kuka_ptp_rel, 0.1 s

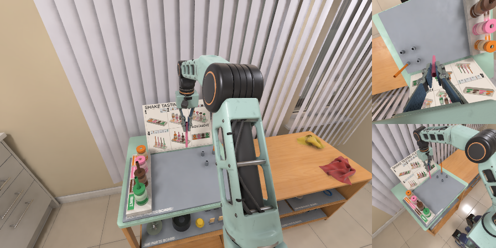R joints 4 37 9 68 -5 76 5, 621 13 252, 0 0 -100, 0 100 0, 10. Torso joints 384. Base. Camera 7 120 699, 81 -14 -57, -17 -99 0

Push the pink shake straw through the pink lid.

PTP_REL {A1 -1.90, A2 -0.65, A3 0.22, A4 0.53, A5 -0.03, A6 0.14, A7 2.13}
GRIP(0.0)
